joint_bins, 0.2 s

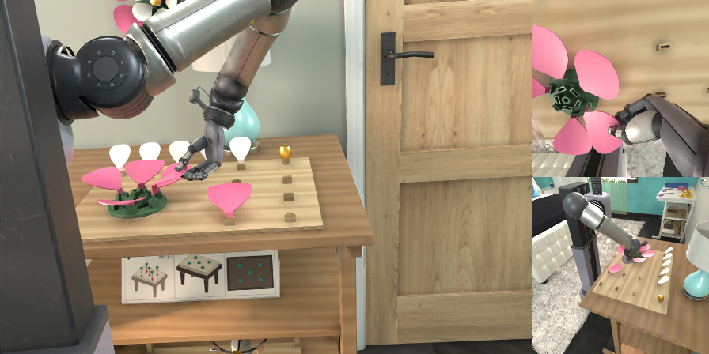R joints 157 59 -6 118 -38 -60 67, 348 -205 894, -48 81 -35, 11 -34 -93, 0, tips 13 33 104, 17 46 105, 3 45 105, -11 43 102. Torso joints 747. Base. Camera -649 -340 1237, 94 -3 -35, -6 -100 -7

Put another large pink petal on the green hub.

110 128 140 119 133 121 121 0 128 128 128 128 128 128 128 128 128 128 128 128 128 128 128 128
